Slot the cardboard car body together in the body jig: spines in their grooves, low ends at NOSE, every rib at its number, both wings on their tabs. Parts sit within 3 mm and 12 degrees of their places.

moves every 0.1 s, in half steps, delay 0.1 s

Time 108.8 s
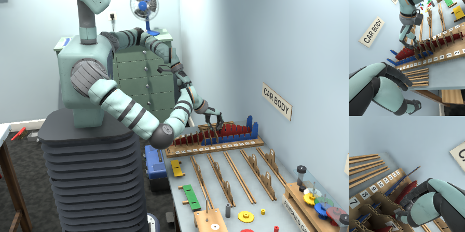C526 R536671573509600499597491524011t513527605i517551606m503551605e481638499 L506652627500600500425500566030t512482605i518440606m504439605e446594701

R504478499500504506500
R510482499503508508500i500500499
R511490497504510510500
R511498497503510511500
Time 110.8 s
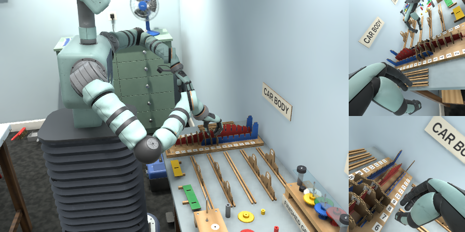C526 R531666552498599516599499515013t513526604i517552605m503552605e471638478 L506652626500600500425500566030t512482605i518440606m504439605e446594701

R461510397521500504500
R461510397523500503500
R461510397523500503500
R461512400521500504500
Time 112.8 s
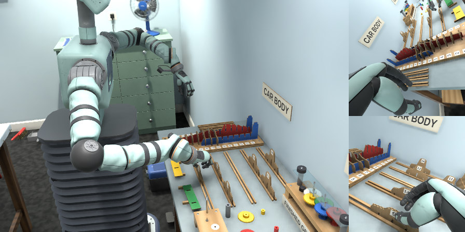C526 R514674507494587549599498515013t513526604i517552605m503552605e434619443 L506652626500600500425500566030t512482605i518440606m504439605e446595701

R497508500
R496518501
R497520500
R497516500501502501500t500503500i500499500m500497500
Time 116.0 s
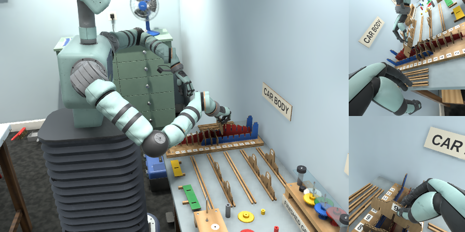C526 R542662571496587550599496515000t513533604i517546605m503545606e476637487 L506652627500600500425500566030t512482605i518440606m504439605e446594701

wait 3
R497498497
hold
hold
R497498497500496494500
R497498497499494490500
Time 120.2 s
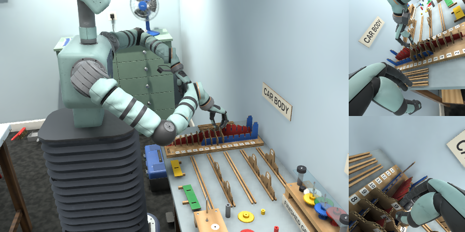C526 R540669572501600500599499516012t513527604i518552605m504552605e482636501 L506652627500600500425500566030t512482605i518440606m504439605e446594701

R497512497
R499506499
Ri500501500
hold
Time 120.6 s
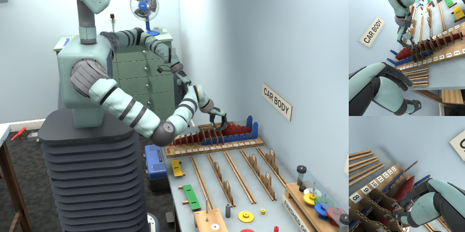C526 R539671572501600500599499516012t513527604i518551605m504552605e482637501 L506652627500600500425500566030t512482605i518440606m504439605e446594701

hold
R499478496
R503456492t500499500i500502500
R525454469i500501500
R548468443
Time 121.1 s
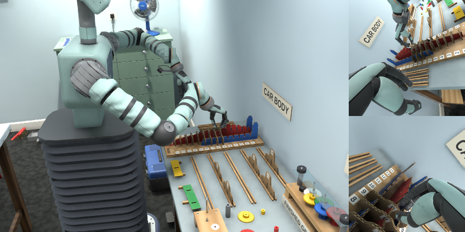C526 R540668571501600500599499516012t513527604i518552605m504552605e483635501 L506652627500600500425500566030t512482605i518440606m504439605e446594701

R561484428
R566494422
R568498421500500497500i500499500
R566500422
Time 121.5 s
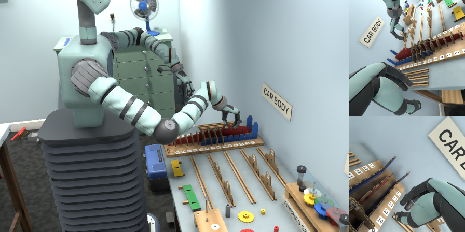C526 R553663557500600500599500516013t513526604i518553605m504552605e485630494 L506652627500600500425500566030t512482605i518440606m504439605e446594701

R565500423
R565500423500502497500
R566500422501502496500
R563500425
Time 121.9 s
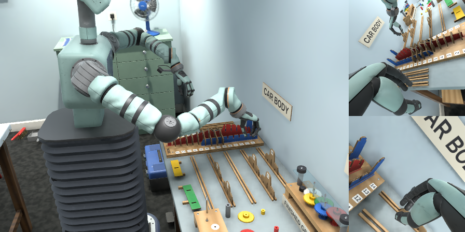C526 R569664540502600500599498516013t513526604i518552605m504552605e487625489 L506652627500600500425500566030t512482605i518440606m504439605e446594701

R556500432500500497500
R546500442
R532502459
R520506474
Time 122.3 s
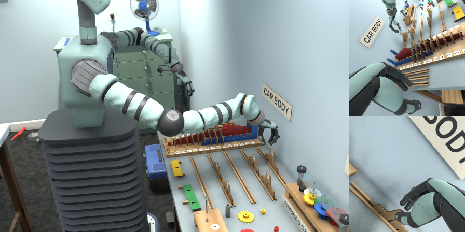C526 R582665525503600501599497516013t513526604i518552605m504552605e490619490 L506652627500600500425500566030t512482605i518440606m504439605e446594701

R508502489
hold
hold
hold
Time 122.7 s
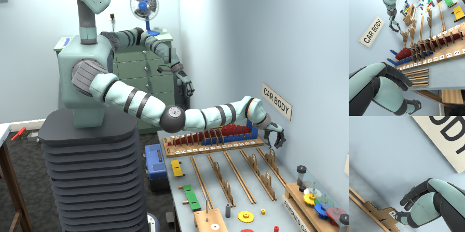C526 R585666521503600501599497515013t513526604i518552605m504552605e491618492 L506652627500600500425500566030t512482605i518440606m504439605e446594701

R497498500
R497504500
R496514499
R496520499
R497518497499500499500
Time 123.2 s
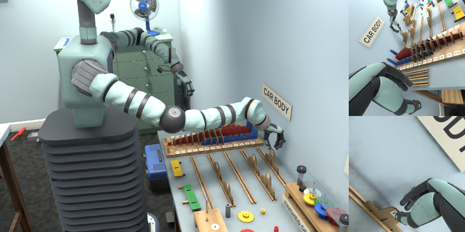C526 R585668521503600501599497515013t513526604i518552605m504552605e491619492 L506652627500600500425500566030t512482605i518440606m504439605e446594701

R497510497t500505500i500496500m500496500
R497502500501502499500
Rt500505500i500495500m500496500
R497496500500500500500t500505500i500495500m500495500
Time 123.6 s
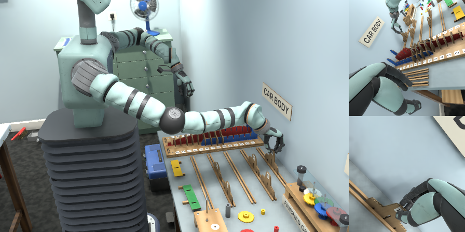C526 R585671521504600500599496515009t513528604i518550605m504550605e491620493 L506652627500600500425500566030t512482605i518440606m504439605e446594701

Rt500504500i500495500
Rt500499500m500495500
Rt500504498m500500499
Rt501509497i500496498m500499499
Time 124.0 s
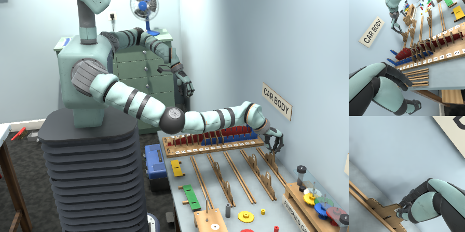C526 R585671521504600500599496515002t513532605i518545606m504546606e491620493 L506652627500600500425500566030t512482605i518440606m504439605e446594701

R494486503t501514495i499495497m500499498
R490464510t501512496
R477452528i499493497m500496498e497492480
R459452552e494498480
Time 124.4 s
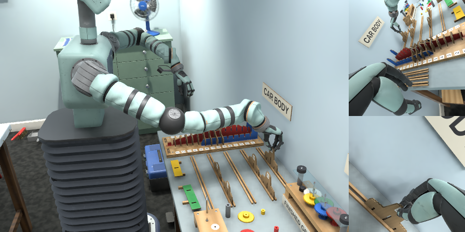C526 R585669522504600500599496515000t513533604i517545605m504546605e491620492 L506652627500600500425500566030t512482605i518440606m504439605e446594701

R448456570501498499500
R444458577
R444462579500500500500
R445462578
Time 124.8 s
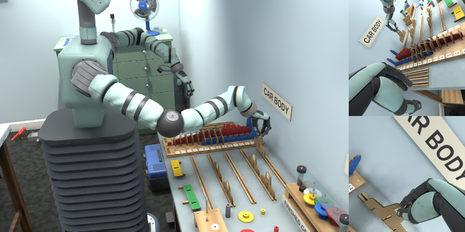C526 R574658536505600501599495515000t513533604i517545605m504546605e489621488 L506652627500600500425500566030t512482605i518440606m504439605e446594701

R445460578500500500500
R445460578
R445464578
R445468578501498499500
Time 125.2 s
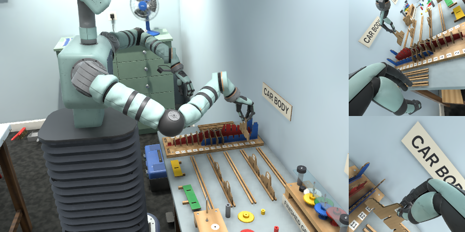C526 R562650554506600500599494515000t513533604i517545605m504546605e490622493 L506652627500600500425500566030t512482605i518440606m504439605e446594701

R448476572
R452486565
R462496550
R476506530
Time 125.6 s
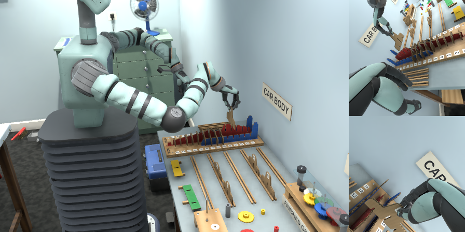C526 R552645569507600501599493516000t513533604i517545605m504546605e491623502 L506652627500600500425500566030t512482605i518440606m504439605e446594701

R487508513
hold
hold
hold
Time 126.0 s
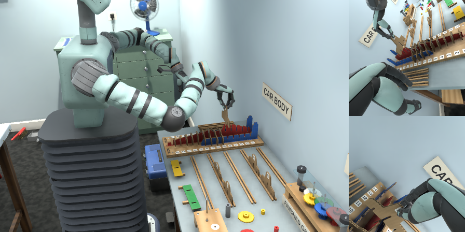C526 R548647575506600501599494516000t513533604i517545605m504546605e491625505 L506652627500600500425500566030t512482605i518440606m504439605e446594701

R499498499
R499500499
R499502499500498500500
R499514499
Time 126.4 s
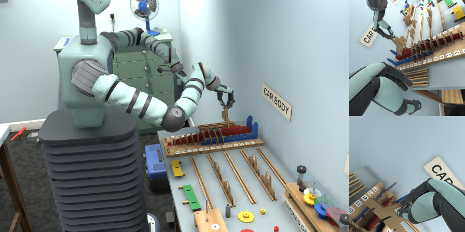C526 R548647575506600501598494516000t513533604i517545605m504546605e491625505 L506652627500600500425500566030t512482605i518440606m504439605e446594701

R500530497
R497538497503498500500e493510493
R497538497
R497534497
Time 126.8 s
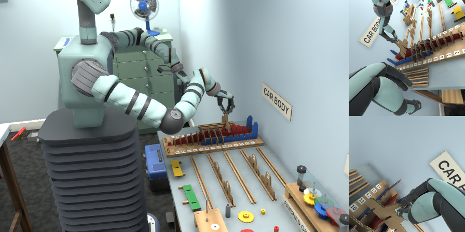C526 R548653575506600502598494517000t513533604i517545605m504546605e490627504 L506652627500600500425500566030t512482605i518440606m504439605e446594701

R499528499
R499522499
R499520499
R499520499
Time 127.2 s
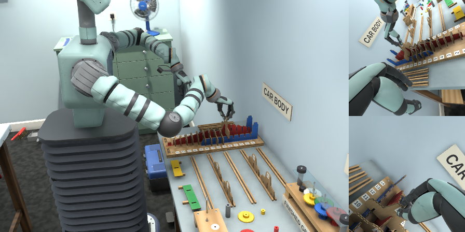C526 R548660575506600502598494517000t513533604i517545605m504545605e488629504 L506652627500600500425500566030t512482605i518440606m504439605e446594701

R497520497
R497516497
R499508499
hold
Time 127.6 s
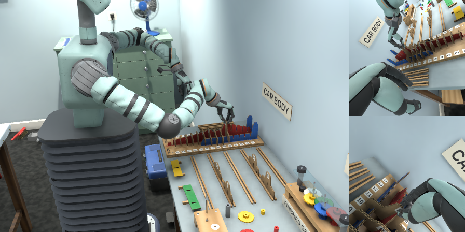C526 R548665575506600502598494517000t513533604i517545605m504545605e487631504 L506652627500600500425500566030t512482605i518440606m504439605e446594701

hold
hold
R500498497500502500500t500505499i500496499m500498500
Rt500501500i500499500m500499500
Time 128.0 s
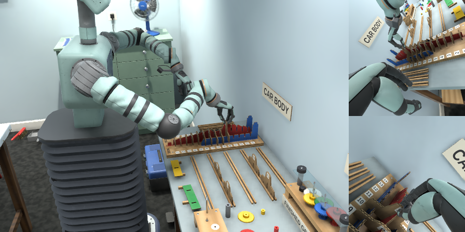C526 R548665575506600502598494517000t513533604i517545605m504545605e487631504 L506652627500600500425500566030t512482605i518440606m504439605e446594701

R499498499t500499500i500501500m500501500
Rt500499500i500502500m500502500
Rt500498500i500503500m500503500
Rt500498500i500503500m500503500
Rt500497500i500504500m500504500
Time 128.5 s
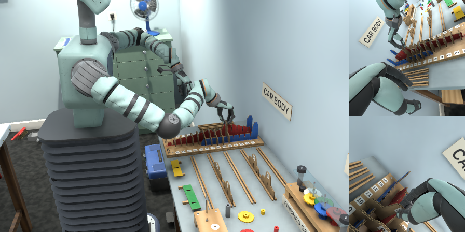C526 R548665575506600502598494517004t512531605i517547605m504547605e487631505 L506652627500600500425500566030t512482605i518440606m504439605e446594701

R497496497
R497488497
R496478499t501499500m500501500
R493478499499500501500
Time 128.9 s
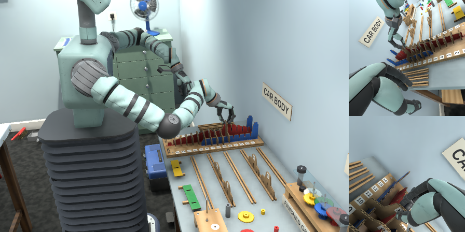C526 R548665575506600502598494517011t512528605i517551605m503551605e487631504 L506652627500600500425500566030t512482605i518440606m504439605e446594701

R489482497497502506500t500499500
R486490497497502508500
R487498499499502507500
R492504497
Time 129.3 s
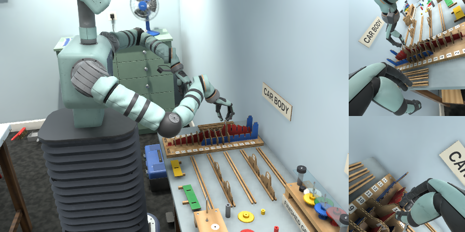C526 R546661575502600500599498516012t513527605i517551605m503552605e488630505 L506652627500600500425500566030t512482605i518440606m504439605e446594701

R494510497500500503500
R497510497
R499510499i501501500
R499508499
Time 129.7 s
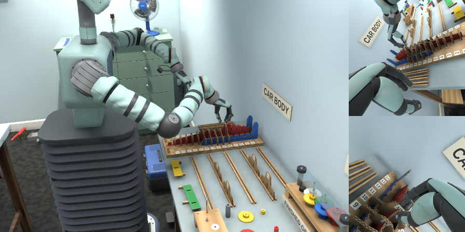C526 R545663575500600500599500515012t513527605i517552605m503552605e487631505 L506652627500600500425500566030t512482605i518440606m504439605e446594701

hold
hold
R499506499
R500498492i500502501m500501501
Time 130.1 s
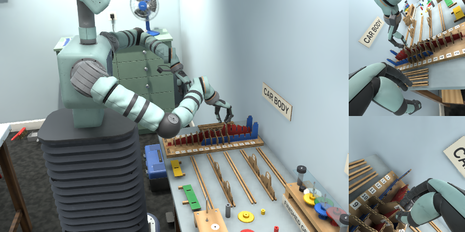C526 R545664575500600500599500515012t512527605i518551605m504551605e487631505 L506652627500600500425500566030t512482605i518440606m504439605e446595701

R503482480500500500500i500503501m500502501
R511476455e504486465
R519486424i500500499e497484443
R524498405i500499500e487490434
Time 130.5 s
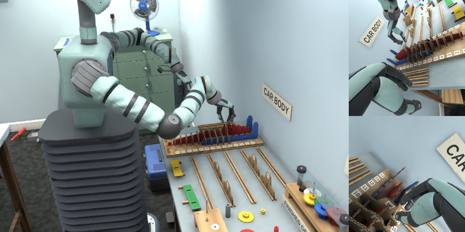C526 R547662570500600500599500515013t512527605i518553606m504553606e487630501 L506652627500600500425500566030t512482605i518440606m504439605e446595701

R525502401500500497500i500499500m500499500e484490434
R526502402
R528502404
R526504405
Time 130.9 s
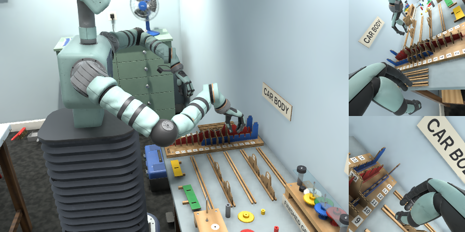C526 R554662546502600500599498515013t512527605i518552605m504552606e484627486 L506652627500600500425500566030t512482605i518440606m504439605e446594701

R526504405
R525504404
R525502404500500497500
R526502405
